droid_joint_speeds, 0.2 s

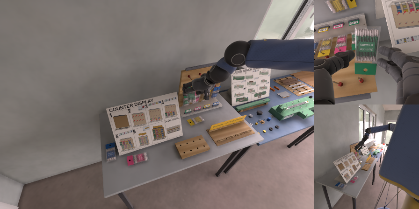R joints 104 59 -110 125 -56 -24 62, 760 -268 1061, 54 15 -83, -2 99 16, 51, tips 0 -38 176, 15 35 178, -15 36 178. Torso joints 777. Base. Camera 138 -15 1595, 71 -5 -70, -8 -100 0

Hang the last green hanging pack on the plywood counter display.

[-0.24, 0.37, -0.11, -0.03, 0.67, -0.34, -1.46, 0.76, 0.000, 0.000, 0.000, 0.000, 0.000, 0.000, 0.000, 0.000, 0.000, 0.020, 0.000, 0.000, 0.00]
